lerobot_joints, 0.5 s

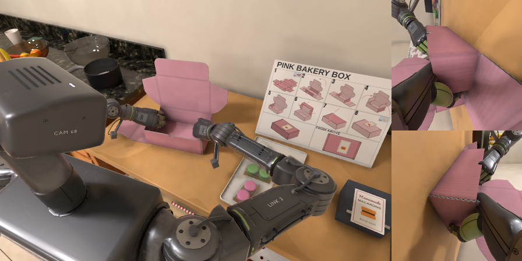R joints 74 40 -89 104 51 -31 -30, 552 -38 34, 72 5 -69, -6 100 0, 13, tips 17 33 123, 19 61 125, 4 61 123, -12 61 121, -27 63 109. L joints 77 60 -94 102 96 -21 -79, 550 189 23, 71 -5 -70, 8 100 1, 0, tips 14 -42 122, 16 -55 125, 4 -53 124, -12 -49 122, -27 -52 109. Torso joints 387. Base. Camera -79 -308 714, 64 33 -69, 40 -92 -7
{"right_j1.pos": 74.1, "right_j2.pos": 39.5, "right_j3.pos": -89.1, "right_j4.pos": 103.8, "right_j5.pos": 50.7, "right_j6.pos": -30.8, "right_j7.pos": -29.6, "right_grip.pos": 14, "right_thumb_x.pos": 17.5, "right_thumb_y.pos": 32.6, "right_thumb_z.pos": 122.7, "right_index_x.pos": 19.5, "right_index_y.pos": 60.8, "right_index_z.pos": 124.5, "right_middle_x.pos": 3.8, "right_middle_y.pos": 61.3, "right_middle_z.pos": 123.4, "right_ring_x.pos": -12.3, "right_ring_y.pos": 61.5, "right_ring_z.pos": 121.0, "right_little_x.pos": -27.2, "right_little_y.pos": 63.1, "right_little_z.pos": 109.1, "left_j1.pos": 76.7, "left_j2.pos": 60.1, "left_j3.pos": -94.0, "left_j4.pos": 102.5, "left_j5.pos": 96.0, "left_j6.pos": -21.4, "left_j7.pos": -78.8, "left_grip.pos": 0, "left_thumb_x.pos": 14.1, "left_thumb_y.pos": -42.4, "left_thumb_z.pos": 121.9, "left_index_x.pos": 16.2, "left_index_y.pos": -55.4, "left_index_z.pos": 124.7, "left_middle_x.pos": 3.8, "left_middle_y.pos": -52.7, "left_middle_z.pos": 124.4, "left_ring_x.pos": -12.1, "left_ring_y.pos": -49.3, "left_ring_z.pos": 121.5, "left_little_x.pos": -27.4, "left_little_y.pos": -51.6, "left_little_z.pos": 109.1, "t1.pos": 387.5, "forward.pos": 0.0, "left.pos": 0.0, "turn_left.pos": 0.0}

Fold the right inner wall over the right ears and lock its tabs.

{"right_j1.pos": 71.4, "right_j2.pos": 39.3, "right_j3.pos": -89.3, "right_j4.pos": 102.6, "right_j5.pos": 47.3, "right_j6.pos": -29.0, "right_j7.pos": -29.1, "right_grip.pos": 0, "right_thumb_x.pos": 16.8, "right_thumb_y.pos": 34.9, "right_thumb_z.pos": 122.1, "right_index_x.pos": 19.4, "right_index_y.pos": 60.2, "right_index_z.pos": 124.3, "right_middle_x.pos": 3.8, "right_middle_y.pos": 60.3, "right_middle_z.pos": 123.4, "right_ring_x.pos": -12.3, "right_ring_y.pos": 62.2, "right_ring_z.pos": 121.1, "right_little_x.pos": -27.2, "right_little_y.pos": 63.7, "right_little_z.pos": 109.1, "left_j1.pos": 75.6, "left_j2.pos": 60.0, "left_j3.pos": -93.9, "left_j4.pos": 101.9, "left_j5.pos": 96.9, "left_j6.pos": -20.6, "left_j7.pos": -81.0, "left_grip.pos": 0, "left_thumb_x.pos": 11.4, "left_thumb_y.pos": -58.1, "left_thumb_z.pos": 115.2, "left_index_x.pos": 19.3, "left_index_y.pos": -37.5, "left_index_z.pos": 116.7, "left_middle_x.pos": 4.3, "left_middle_y.pos": -48.1, "left_middle_z.pos": 122.2, "left_ring_x.pos": -12.1, "left_ring_y.pos": -47.3, "left_ring_z.pos": 120.5, "left_little_x.pos": -27.3, "left_little_y.pos": -51.5, "left_little_z.pos": 109.0, "t1.pos": 386.9, "forward.pos": 0.0, "left.pos": -0.1, "turn_left.pos": 0.0}
